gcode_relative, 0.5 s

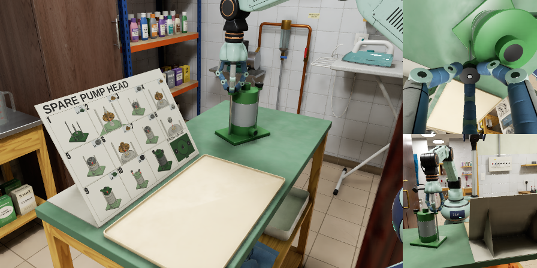R 594 -145 992, 0 1 -100, -100 6 0, 24, tips 0 -20 146, 17 10 146, -17 10 147. Base. Camera 147 805 1296, 46 -78 -42, -86 -51 1

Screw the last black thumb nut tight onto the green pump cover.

G91 G1 X-0.2 Y0.3 Z2.3 A0.0 B0.0 C24.9 S34.4
M100 (thumb) 0.0 -15.2 4.6
M100 (index) 16.1 8.8 6.4
M100 (middle) -16.2 11.2 7.0
